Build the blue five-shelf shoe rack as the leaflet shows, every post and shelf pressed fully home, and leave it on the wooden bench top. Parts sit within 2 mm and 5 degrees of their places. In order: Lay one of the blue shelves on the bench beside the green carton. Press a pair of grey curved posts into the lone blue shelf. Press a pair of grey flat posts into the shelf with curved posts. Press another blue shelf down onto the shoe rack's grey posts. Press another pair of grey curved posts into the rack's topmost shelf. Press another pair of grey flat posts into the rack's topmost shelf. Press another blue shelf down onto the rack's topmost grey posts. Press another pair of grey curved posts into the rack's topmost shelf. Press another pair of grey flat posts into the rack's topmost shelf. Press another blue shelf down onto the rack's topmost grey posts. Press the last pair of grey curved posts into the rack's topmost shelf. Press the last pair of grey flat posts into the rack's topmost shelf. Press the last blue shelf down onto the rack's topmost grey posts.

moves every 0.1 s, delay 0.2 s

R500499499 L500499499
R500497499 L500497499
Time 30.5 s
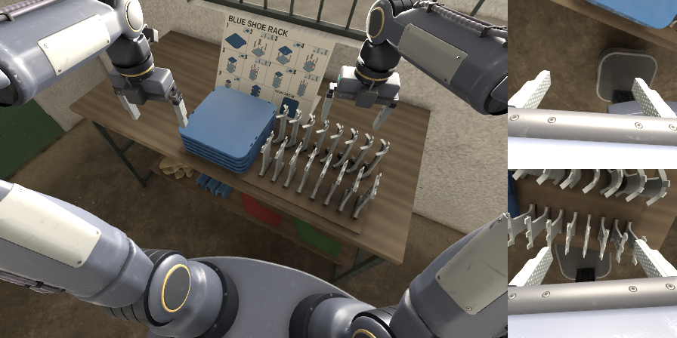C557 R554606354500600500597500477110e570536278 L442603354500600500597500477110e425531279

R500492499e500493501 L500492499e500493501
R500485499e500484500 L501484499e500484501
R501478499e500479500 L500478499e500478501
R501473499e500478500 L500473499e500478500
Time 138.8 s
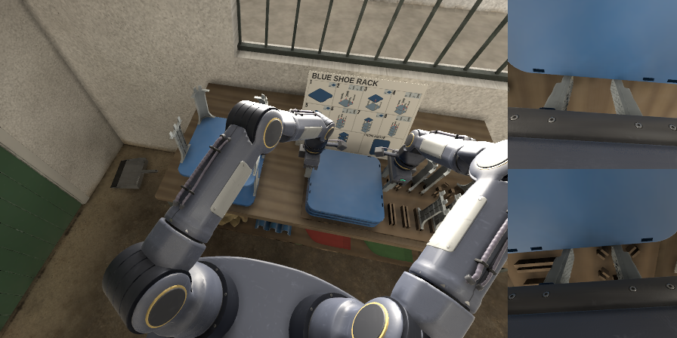C557 R615693361496600501522500598050e603583303 L548693376503600499478500402050e497589335

R491476502 L503477498
R487461504 L500460499
R483450505 L495449501
R476445508 L489444504
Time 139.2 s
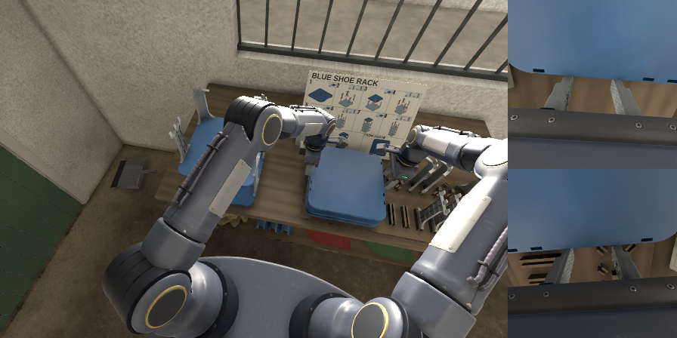C557 R613682362496600501522500598050e601577301 L546682377503600499478500402050e494583334

R471444510 L483443506
R465445511 L478444507499500498500
R463446512 L475445507
R460447512 L472447507
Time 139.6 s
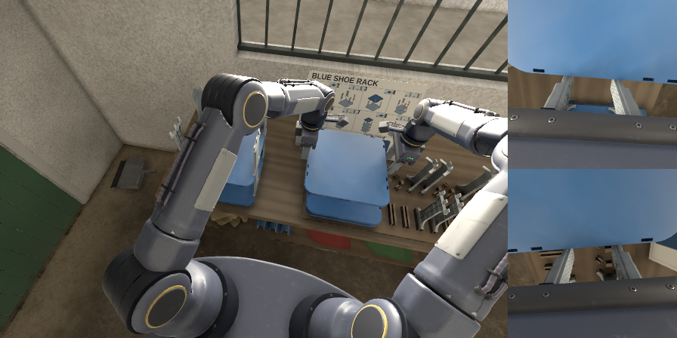C557 R605662365496600501522500598050e596564297 L538662380503600500478500402050e485568332

R458447512 L470447507
R455450510 L468450505
R453452509 L465452505
R448455509 L460455504
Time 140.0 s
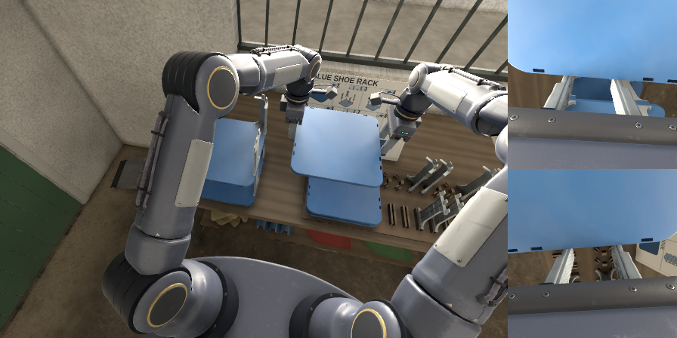C557 R591641370496600500522500598050e588556295 L524641385503600500478500402050e473557328

R445461508500499502500 L458461503
R440466508 L453467504
R437472508 L449473504
R435480507 L448480503
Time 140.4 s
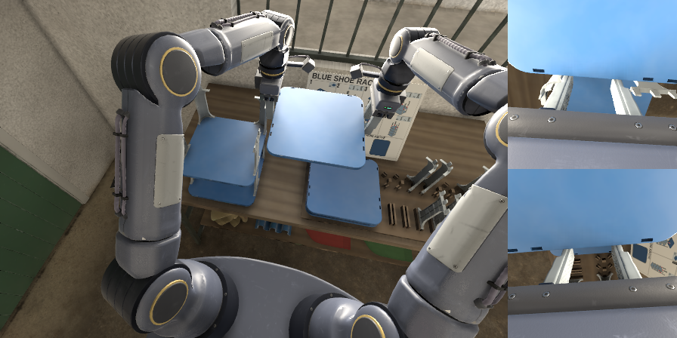C557 R571625373497600500521501598050e578551296 L504625388503600500479500402051e460549324

R433485508 L446486503
R431491508 L444492504
R431496508 L444496505498500498500
R431500508 L444500505
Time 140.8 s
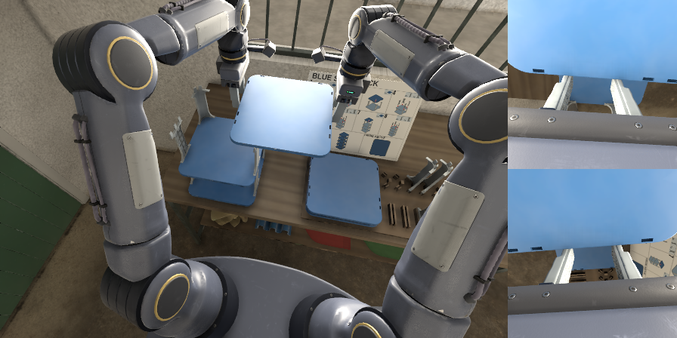C557 R543619377497600500521501598050e567551301 L476619392504600499479500402051e447545320

R433503508 L446504505
R435506508 L448507505
R438507507 L451508505e486506503
R447507505 L460507503e489507504
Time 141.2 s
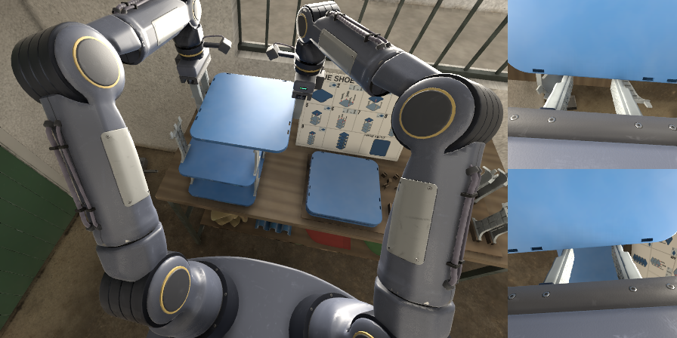C557 R518622381497600500521501598050e553556308 L451621395504600498479499402051e437547320

R461505503 L474505501
R477502501 L490502499
hold
hold
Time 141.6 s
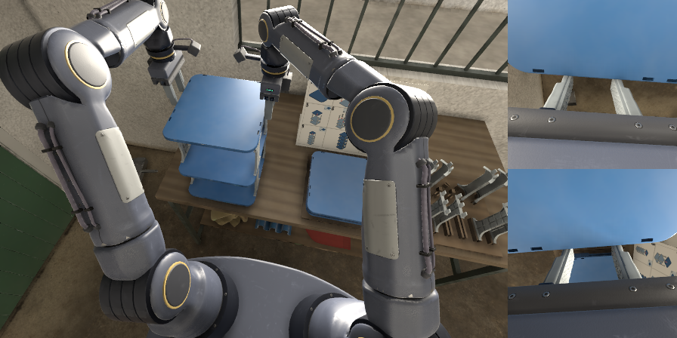C557 R507624383497600500521501598050e543561312 L440623397504600498479499402051e433548321

hold
hold
R495505498500501502500 L508507497
R497512498 L510514497499501499500
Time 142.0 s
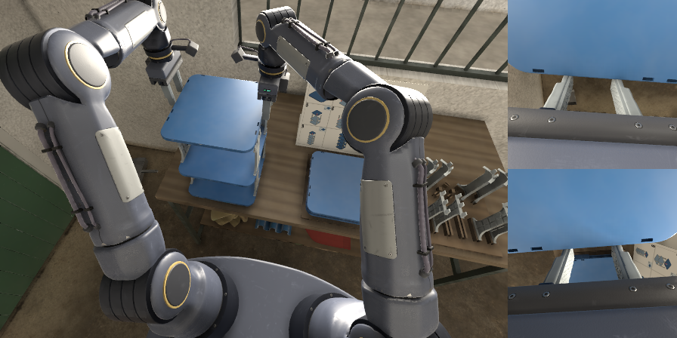C557 R507624383497600500521501598050e543561312 L440623397504600498479499402051e433548321

R497513498 L510514498
R496508498 L509508498
L508503497499501498500
hold
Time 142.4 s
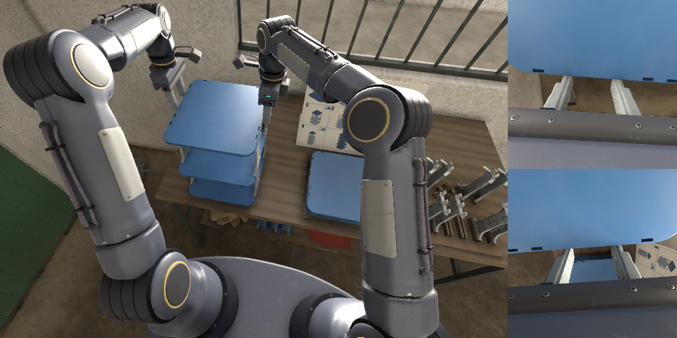C557 R507629382497600499521501598050e544562313 L440629397503600498479499402050e433549322

hold
hold
R494493499 L507494497
R494488499 L507489497
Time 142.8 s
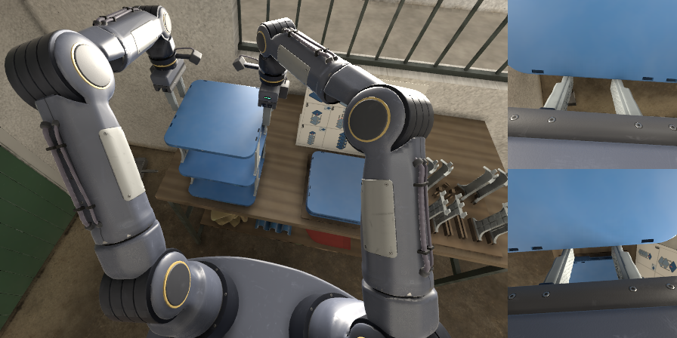C557 R507629382497600499521501598050e544562312 L440629397503600498479498402050e433550322

R495486499 L508487497
R495486499 L508487497
R495491499 L508491497
hold
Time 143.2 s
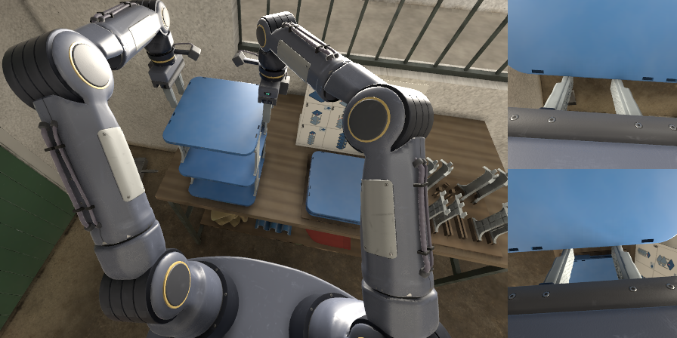C557 R507625383497600499521501598050e544562312 L440624397503600498479498402050e434549321

hold
hold
R495497498499501503500 L508499497498501498500
R495498498498501503500 L509499497497501498500
hold
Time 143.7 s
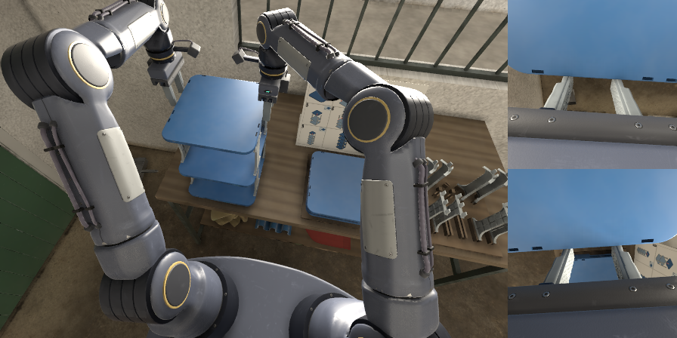C557 R507625382496600498522503598050e544562312 L440624397503600496479497402050e434549322

L508499497
hold
hold
hold
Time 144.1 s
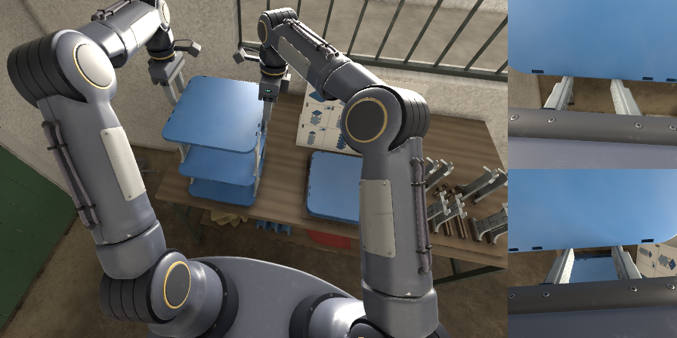C557 R507625382496600497521504598050e543562313 L440624397503600496479496402050e434550322

R495505499 L508505497
R495511499500500503500 L508511496499500499500
R495511499 L508511496
R495507499 L508507497
L508503497500501498500
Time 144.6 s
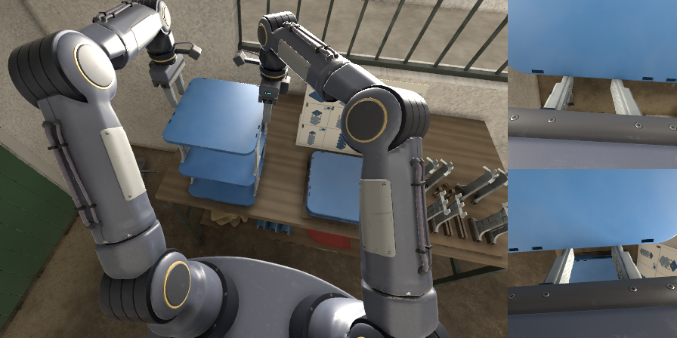C557 R507629382495600496521504598050e544563313 L440628397502600495479496402050e434550323

R495501498
hold
hold
R494494499 L508494497
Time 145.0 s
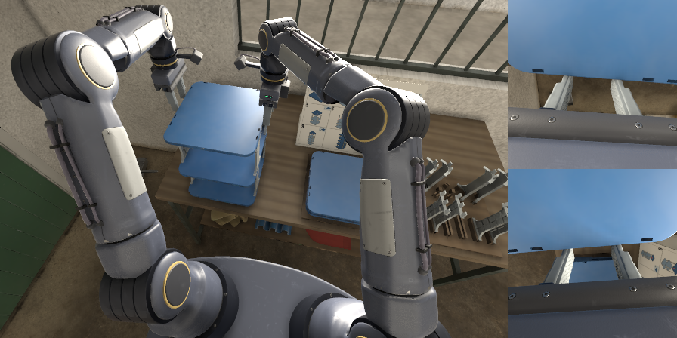C557 R508630382495600496521505598050e544564314 L440629397502600495479496402051e434551323

R494489499 L507489497
R494486499 L508486497
R495486498 L508487497
L508492498
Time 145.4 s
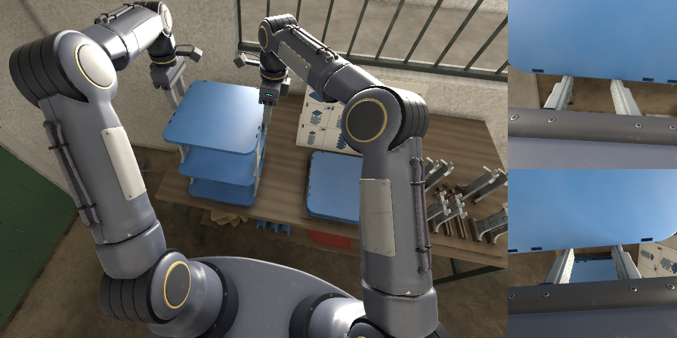C557 R507627382495600496521504598050e544563313 L440626397502600495479496402051e434550322

R495495499 L508496498
hold
hold
R495498498503500501500 L508499497502501497500
R495497498505500501500 L508499497504501497500
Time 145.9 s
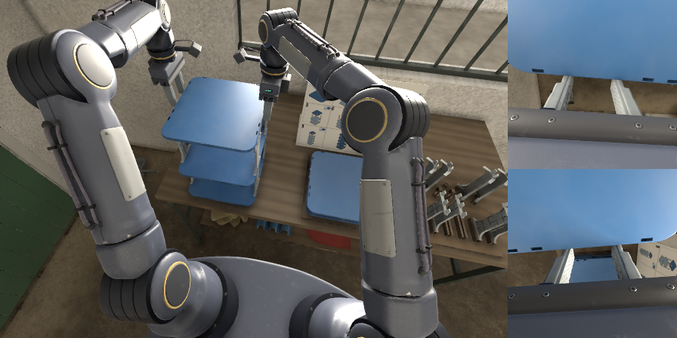C557 R507625382495600497521504598050e544563313 L440624397502600495479496402051e434550322

R494497498 L507498496
hold
hold
hold
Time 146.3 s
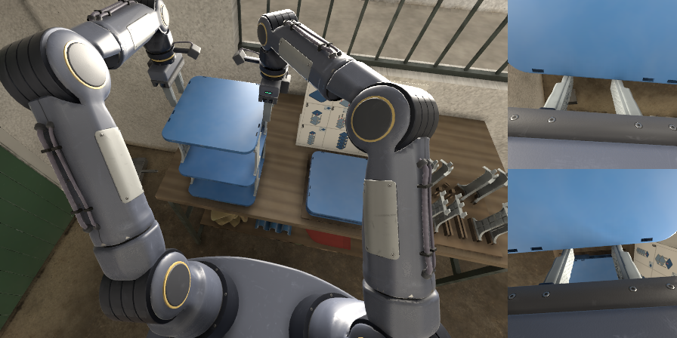C557 R507625382496600501521500598050e544560312 L440624397503600499479500402051e433548320

hold
R495503499 L508505497
R495509499501501502500 L508511498
R495510499 L508511498
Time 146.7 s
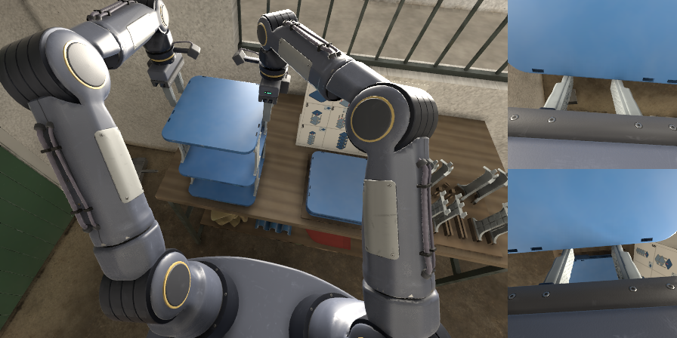C557 R507625382496600501521500598050e544561312 L440625397503600499479500402051e433548320

R495506499 L508507497
R495502498 L508503497
hold
hold
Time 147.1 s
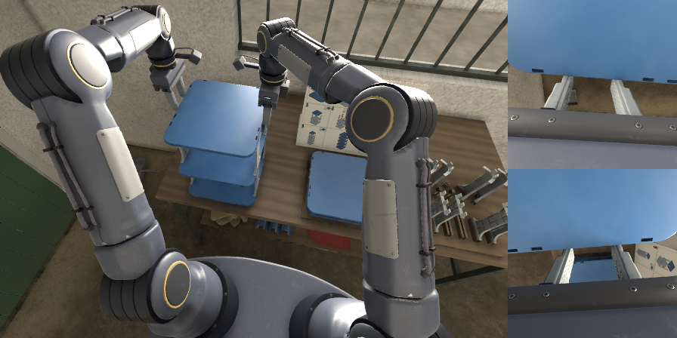C557 R507630382497600501521500598050e545561312 L440629397503600500479500402050e433549321

hold
R495493499 L508494497
R495488499 L508489497
R495485499 L508486497
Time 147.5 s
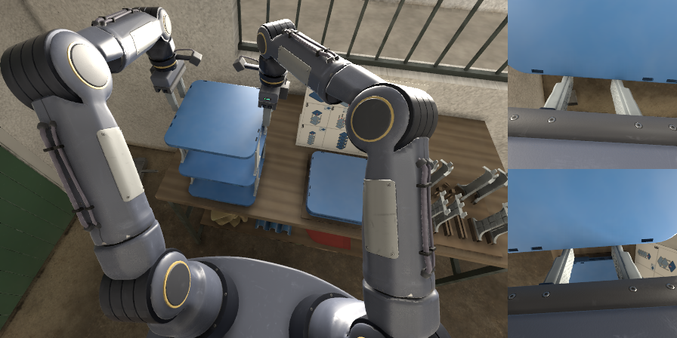C557 R507629382497600501522500598050e545561312 L440629397503600499479500402050e433549321

R495486499 L508487497
R495490499 L508491497
hold
hold
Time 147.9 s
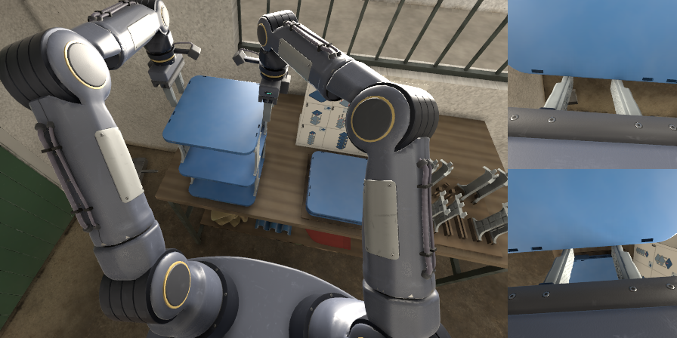C557 R508625382497600501522500598050e544560311 L441625397503600499479500402050e433548320

hold
R494499499499500502500 L507499497498500498500
R494500499498500503500 L507499496497500499500
L507499497
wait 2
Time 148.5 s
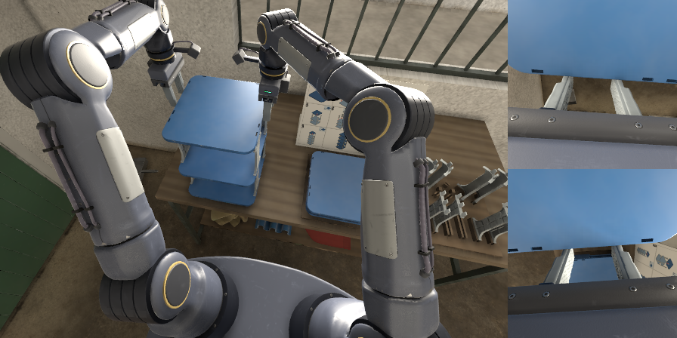C557 R507625382496600499521502598050e544562312 L440625397502600497479498402050e434549321

R495504498 L508505497
R495510499 L508511497
R495510499 L508511497
R495506499 L508507497
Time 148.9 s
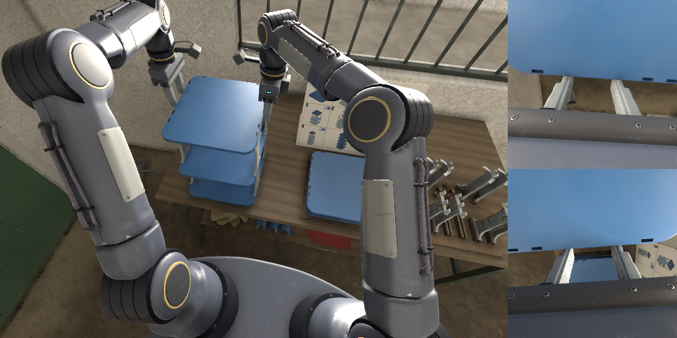C557 R507627382496600498521502598050e544562313 L440626397502600497479498402050e434549322

R495502498 L508503497
hold
R495498499
hold
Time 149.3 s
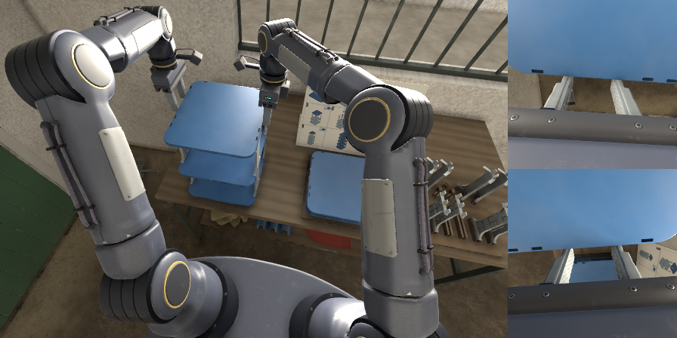C557 R507630382496600498521502598050e544562313 L440629397502600497479498402050e434550322

R495499499 L508499497
R493503499 L510504497
R492508499 L511509496
R491511499 L511512496
R491511499 L511511497499501497500
R491509499 L511508497
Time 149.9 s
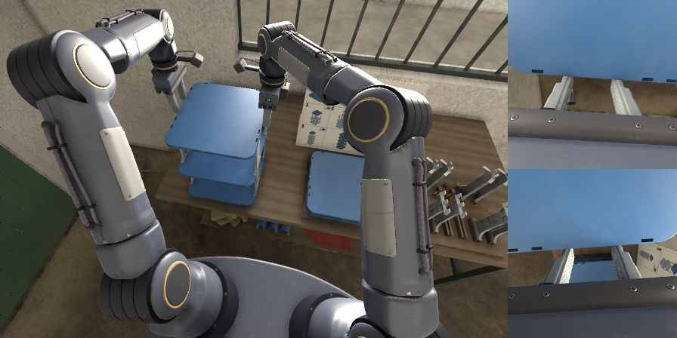C557 R507633382496600499521502598050e544563313 L440632397502600498479498402050e434550323

hold
hold
R492504500 L512505496
hold
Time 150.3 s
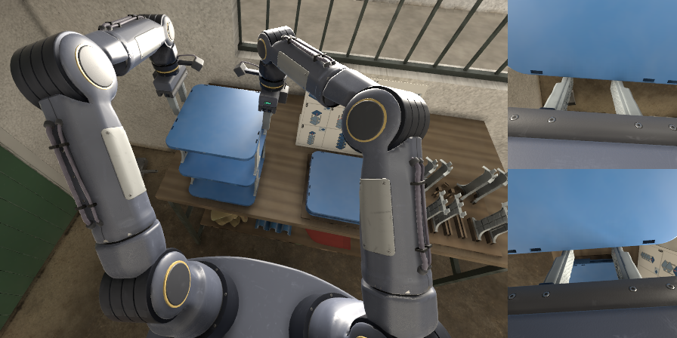C557 R507634383496600498521503598050e544564315 L440633397502600498479498402050e433551324

hold
R491505500 L512507496
R491506500 L512508496
R491506500 L512508496
hold
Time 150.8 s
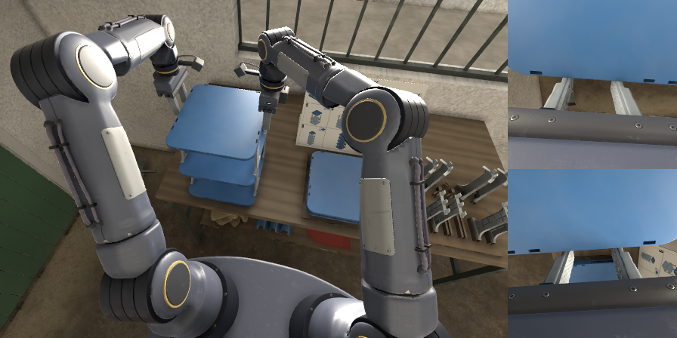C557 R507635383496600498521503598050e544564315 L440634397502600498479498402050e433551324

hold
hold
R497502499 L505503498
R502499498 L497500499
R506492498 L493492499
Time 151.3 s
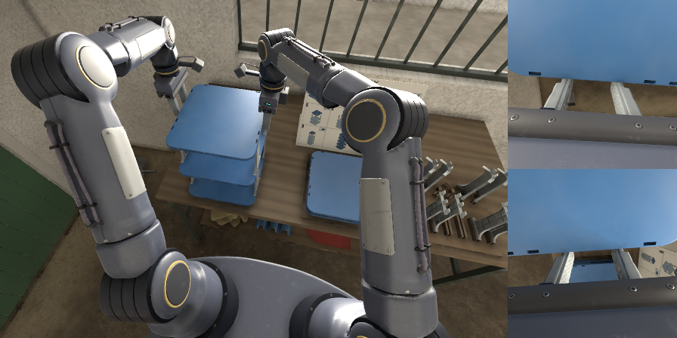C557 R507635383495600498521503598050e545564315 L440634397502600497479498402050e433551324

R508482498 L493482498
R510473497501505500500 L501472497501499500500
R513469498500512500538 L509469495500497500538
R518473499500522500500 L522473490500495500500
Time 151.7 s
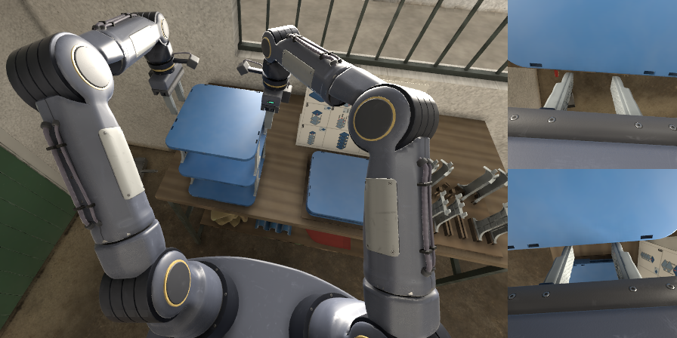C557 R509631382494600499522502598050e547561312 L438630397504600497479498402050e432550322

R521480500500532499500 L531479486500493501500
R520485499500538499500 L536485483500492501500
R517488499500539499500 L534488483501491501500
R514491499499539499500 L531491483501491501500
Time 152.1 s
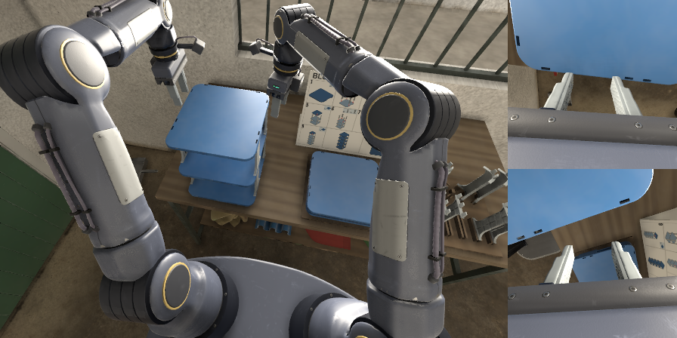C557 R517620382495600501556502583061e549556308 L448620393504600497487498401060e436544317

R512493499499540499500 L529493482500491500500
R511495499500540499500 L528495483500491500500
R510496499500540500500 L527495483500491501500
R509497499499541500500 L526496482500491501500
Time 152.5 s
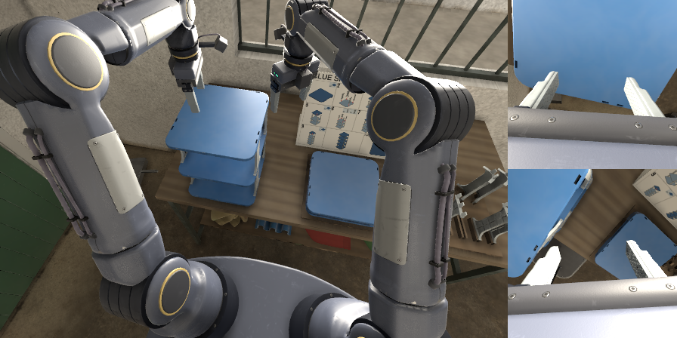C557 R522617383498600502592501538088e548553306 L461616386503600499500499400088e439540312

R508497500499540500500 L525498482500491501500
R509499500499540499500 L525499483500491501500
R511499499499539500500 L526499483500491500500
R512499499499540500500 L529499483500491500500
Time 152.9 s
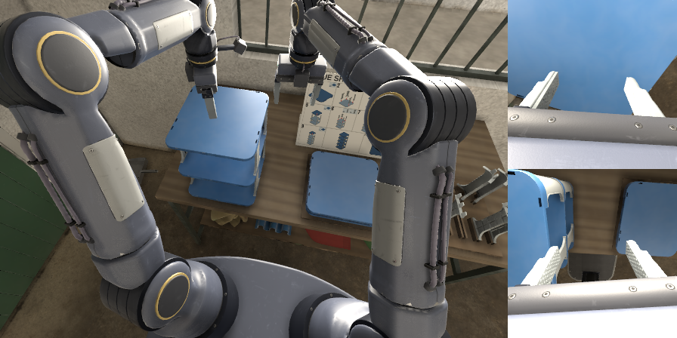C557 R526616383499600502598501479088e546553306 L472615379501600499514499401088e442537308

R513499500499539500500 L530499483500491501500
R515500500499539500500 L532500484500491501500
R517500500500537500500 L532500486500492501500
R516499500500530500500 L529499488500494500500
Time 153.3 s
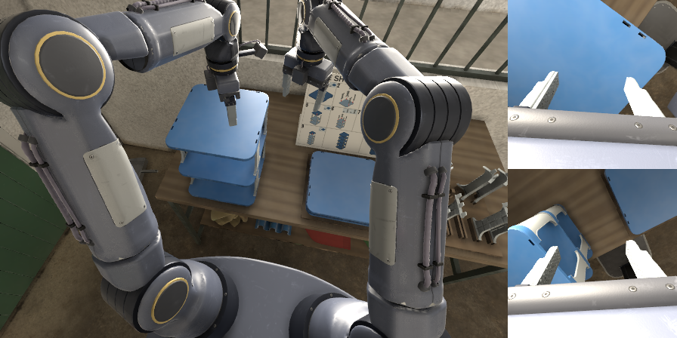C557 R531616383500600500570500428088e545553306 L484615372501600499527499404088e446536306

R512499500500521501500 L521499491500496500500
R507500499500511501500 L511499495
R502500499500504500500 L504499497500499500500
R500499499
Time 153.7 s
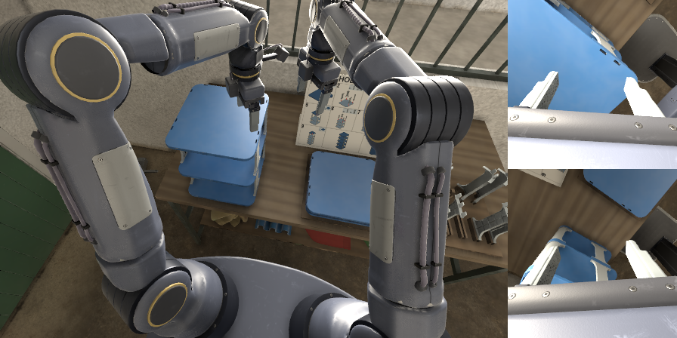C557 R537616384500600500536500407088e546553306 L494615368500600500535500406088e450536306

hold
hold
hold
R501500498 L500500499
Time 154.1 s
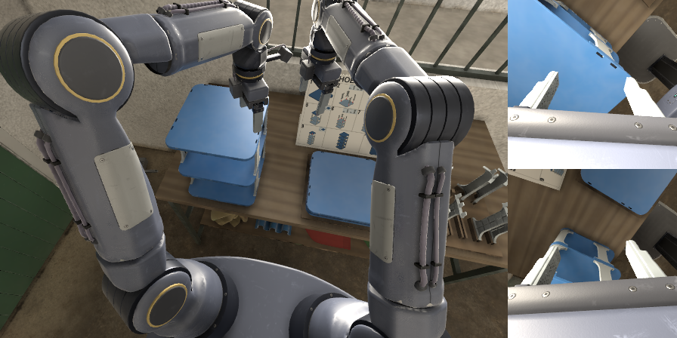C557 R537616384500600500535500407088e546553306 L494615368500600499536500407088e450536306

R502500498 L501500499
hold
R501500498
hold
hold
